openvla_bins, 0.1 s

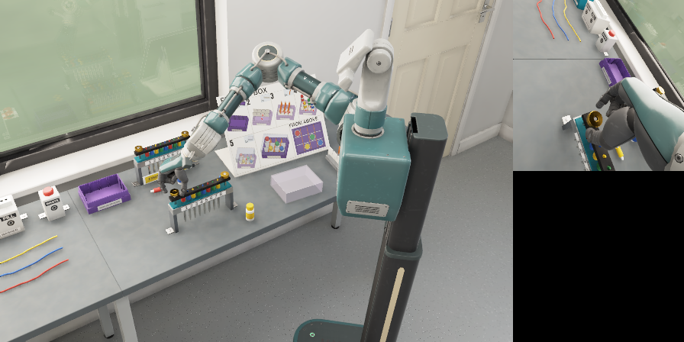R -258 62 1578, -2 84 54, -97 -15 19, 24, tips 15 20 124, 15 74 126, 7 44 74, -10 40 65, -21 39 59. Base. Camera 1163, 1 -80 -61

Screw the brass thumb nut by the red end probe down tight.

128 128 128 132 129 127 65 128 128 128 128 128 128 128 128 128 128 128 128 128 128 128 128 128 128
